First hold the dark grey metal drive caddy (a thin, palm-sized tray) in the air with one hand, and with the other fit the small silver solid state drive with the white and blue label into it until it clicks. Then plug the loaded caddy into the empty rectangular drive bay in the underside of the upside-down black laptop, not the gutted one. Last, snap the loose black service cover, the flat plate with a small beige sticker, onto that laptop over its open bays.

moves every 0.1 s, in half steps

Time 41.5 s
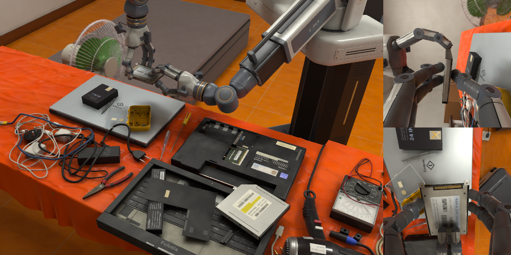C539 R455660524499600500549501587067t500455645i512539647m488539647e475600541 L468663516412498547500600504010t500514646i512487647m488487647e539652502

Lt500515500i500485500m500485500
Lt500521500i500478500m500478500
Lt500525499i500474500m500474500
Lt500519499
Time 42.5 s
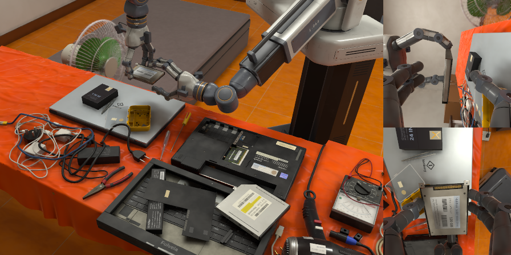C539 R455660524499600500549501587067t500455645i512539647m488539647e475600541 L468663516412498547500600504073t500546645i512455647m488456647e539652502

L510498495
L524498489
L536498481497500500500
L544498475497502500500
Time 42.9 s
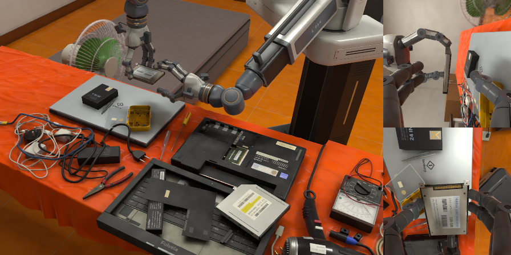C539 R455660524499600500549501587067t500455645i512539647m488539647e475600541 L473663513412499547500600503073t500546645i512455647m488456647e543652500

L544498470
L539498463
R507498498500492500500 L531496460504500496500
R518498492499476499500 L524496459511498485500
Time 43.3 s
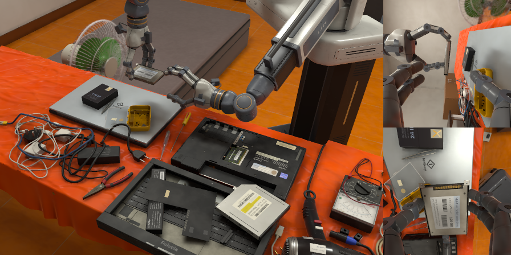C539 R456660523499600500545501589067t500455645i512539647m488539647e475600541 L481663505412500547503600505074t500546645i512455647m488456647e550651494

R526498486499466499500 L517496458516494479500
R529498486500464497500 L514496456519492477500
R529498486498464496500 L511496453519492477500
R528498485497464497500 L509496449517492478500
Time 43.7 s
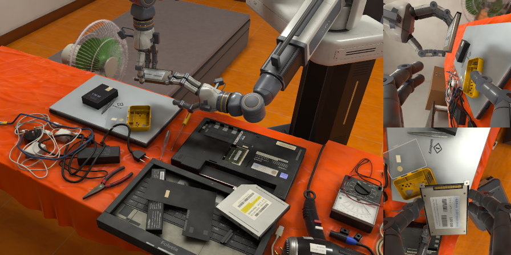C539 R462661520501600498519501598067t500455645i512539647m488539647e479600539 L484663494410509543519596519074t500546645i512455647m488455647e553647488

R526498486499462499500 L508496447517492478500
R528498487499462499500 L506496446519490477500
R529498486497464497500 L508496447519490477500
R529498486497464497500 L508496447517488478500
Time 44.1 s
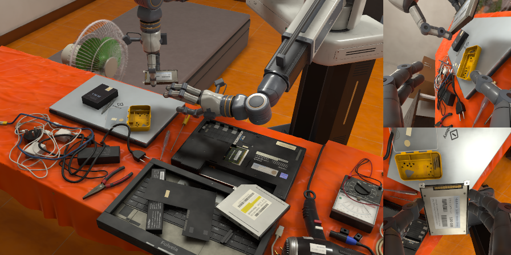C539 R468661517503600498491503600067t500455645i512539647m488539647e483601537 L485663482410519539533588534074t500546645i512455647m488455647e554643479

R529498486497464497500 L508496447516488479500
R529498486497464497500 L508496447518488481500
R528498485497464497500 L508496447519486479500
R526498486497464497500 L508496447519486479500
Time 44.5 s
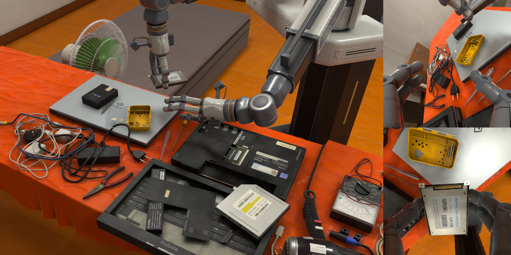C539 R474661513505600497464505593067t500455645i512539647m488539647e487601534 L487663470410528534542576549074t500546645i512455647m488455647e554639472

R528498487497464497500 L508496447518486481500
R529498486497462497500 L508496447518486481500
R529498486496462499500 L508496447516484479500
R528498487496464499500 L508496447518484481500
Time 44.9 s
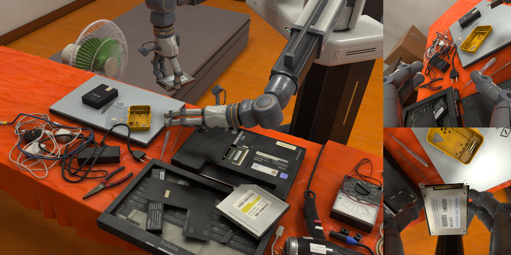C539 R480662510508600496440508579067t500455645i512539647m488539647e491601532 L488663458412537528546562564074t500546645i512455647m488455647e554634464

R528498487496464499500 L506494449518484481500
R528498487496464499500 L506496449516482482500
R529498486496464499500 L509496449516482482500
R529498486496464499500 L509496449516482482500
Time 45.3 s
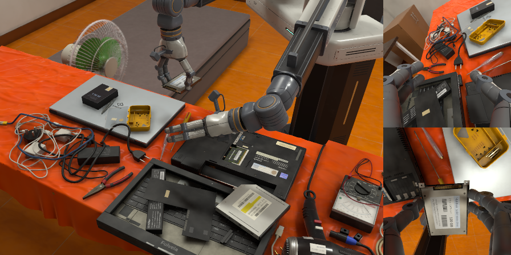C539 R485662507509599496422510562067t500455645i512539647m488539647e495602529 L490663448414545524545548575074t500546645i512455647m488455647e554630456

R526498486494464497500 L506496449516480482500
R526498486494464497500 L506496449515480484500
R528498487496464499500 L508498450516480485500
R529498486496464499500 L508500453516480485500
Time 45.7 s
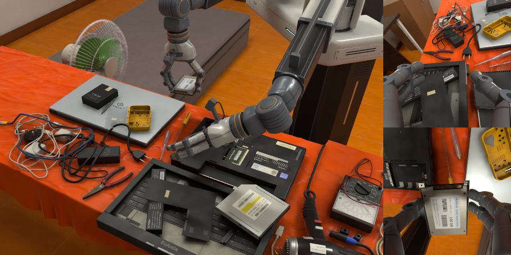C539 R491662503512599495407513535067t500455645i512539647m488539647e499602527 L491664435417554517537530588074t500546645i512455647m488455647e553627448

R529498486494464497500 L507504454515480484500
R528498487493464499500 L508512453514480485500
R528496487493464499500 L509522454512480487500
R526496486493464499500 L509534457511482488500
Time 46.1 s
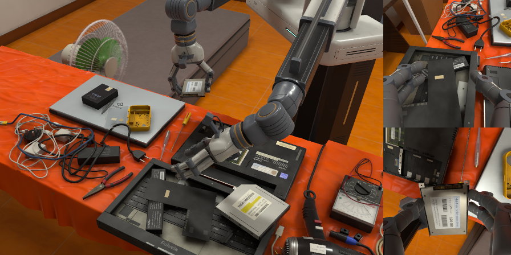C539 R498662499515599494401515508067t500455645i512539647m488539647e503602524 L493668424421561511526517595074t500546645i512455647m488455647e552626441

R526498486493464499500 L510538463509484490500
R529498486494464500500 L510534471507488493500
R529498486494464500500 L506520484504492496500
R528498487493464499500 L503508494
